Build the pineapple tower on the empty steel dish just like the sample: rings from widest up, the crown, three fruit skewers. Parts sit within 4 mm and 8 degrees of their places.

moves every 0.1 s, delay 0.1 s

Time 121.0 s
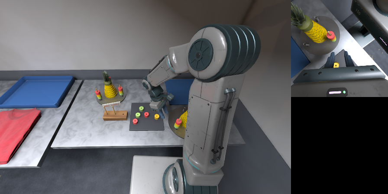C548 R524645343535591476442501419030e534529303

R442492513504517505500
R442492513505517504500
R442492513505517504500
R442491512505517504500
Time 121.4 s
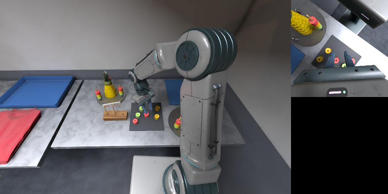C548 R500642348523594474424501435030e529531308

R443492513505517504500
R443492513506517504500
R443492513506517504500
R442492513507517503500
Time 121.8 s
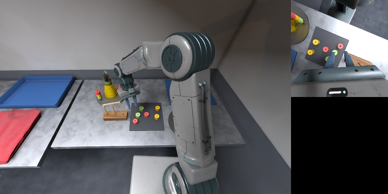C548 R476638353512597477411500455030e521535312

R443492513507517502500
R448497511506516502500
R457505510505513502500
R471512507503509502500
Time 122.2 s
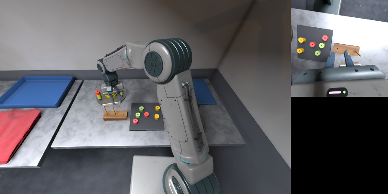C548 R453635358505599483403501477030e511539315

R486516504502504501500
R496514501
R500509500
R500505500
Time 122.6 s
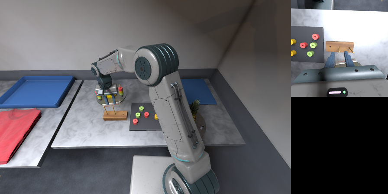C548 R445641360502599486401500485030e506544317

hold
hold
hold
R502505500
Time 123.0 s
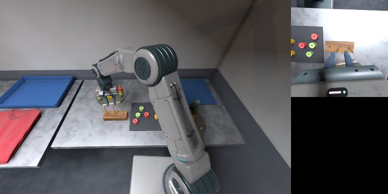C548 R445642360502599486401500485030e505544318

R502512500e502504506
R502518500
R501520500
R500519500
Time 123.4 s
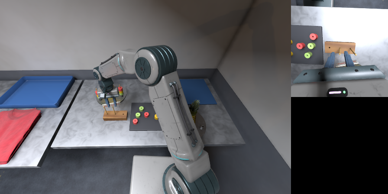C548 R446647360502599486401500485030e506545319

R500515499
R500509500
R501504500
hold
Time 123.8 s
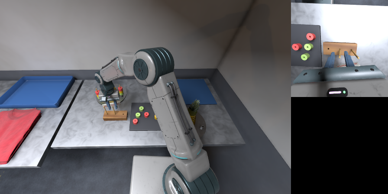C548 R446653360502599486401500485030e504548321

hold
R500500500500500500470
hold
hold
hold
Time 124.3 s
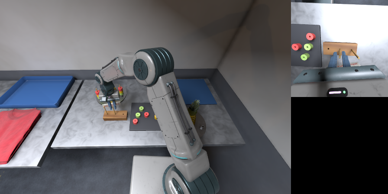C548 R446653360502599486401500485005e504548321

hold
hold
R500492500
R500483500
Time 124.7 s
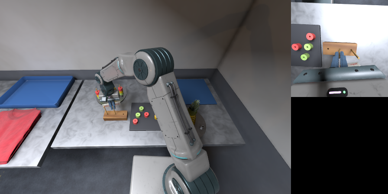C548 R446653360502599486401500485005e504548321

R500475499
R503473499
R515477501500501500500
R529483504500502500500
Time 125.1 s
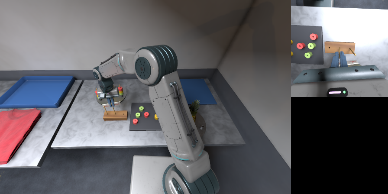C548 R446644359502599486401500485005e506544319

R545490505
R554494506499502500500
R558497506500503500500
R559497506500503499500
